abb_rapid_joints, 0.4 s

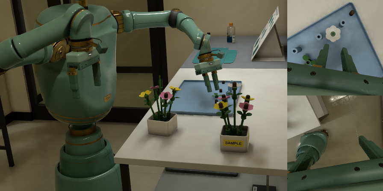R joints 161 87 -128 116 158 -141 85, 361 -441 1083, 0 0 -100, 0 -100 0, 110. L joints 97 47 -103 98 98 -67 37, 567 209 881, 28 -20 -94, -57 -82 1, 30. Torso joints 284. Base. Camera 1047 -1427 1457, -42 84 -33, 90 42 -8
T_ROB_R: MoveAbsJ [161.5,87.0,-128.5,116.1,158.2,-141.3,85.3], vmax, fine, tool0;
T_ROB_R: g_MoveTo 110.0;
T_ROB_L: MoveAbsJ [97.4,47.2,-102.7,98.1,98.5,-66.6,37.2], vmax, fine, tool0;
T_ROB_L: g_MoveTo 30.2;
Set_torso [284.2];
Set_base [0.0,0.0,0.0];

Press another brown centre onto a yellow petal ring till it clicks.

T_ROB_R: MoveAbsJ [161.5,87.0,-128.5,116.2,158.2,-141.4,85.3], vmax, fine, tool0;
T_ROB_L: MoveAbsJ [93.4,49.0,-103.0,96.1,93.6,-62.4,36.2], vmax, fine, tool0;
Set_base [0.0,-0.1,0.0];
